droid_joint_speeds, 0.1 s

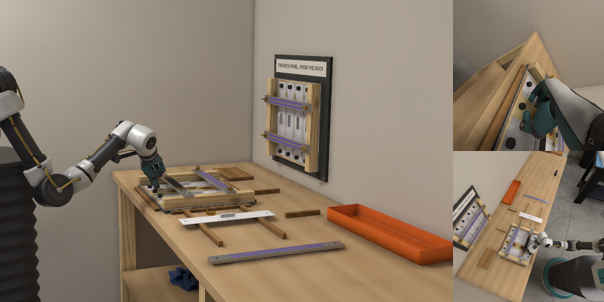R joints 19 14 108 39 -88 -62, 522 -231 29, 34 -15 -93, 41 91 0, 12, tips 17 28 107, 17 66 108, 7 44 74, -10 40 66, -21 39 59. Torso joints 356. Base. Camera -555 -1847 509, 64 75 -18, 76 -65 1

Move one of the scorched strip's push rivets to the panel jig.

[-0.04, 0.01, -0.11, 0.01, 0.13, -0.09, 0.88, 0.000, 0.000, 0.000, 0.000, 0.000, 0.000, 0.000, 0.000, 0.000, 0.000, 0.000, 0.000, 0.000, 0.000, 0.000, 0.000, 0.000, 0.000, 0.00]
